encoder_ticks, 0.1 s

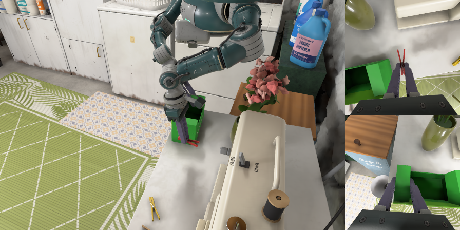R joints 55 -16 -83 61 85 -75 109, 174 184 81, -45 36 -82, 62 78 0, 35. L joints 87 63 -111 88 86 -78 -21, 305 373 89, -17 14 -98, 72 69 -2, 11. Torso joints 597. Camera 562 895 651, -29 -72 -63, -92 38 0
2669,1861,1108,2741,3015,1200,3288,35,3037,2770,784,3045,3030,1158,1812,11,597

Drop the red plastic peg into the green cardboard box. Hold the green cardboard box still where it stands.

2669,1860,1108,2740,3015,1199,3288,32,3089,2915,807,3194,3043,1111,1710,7,597
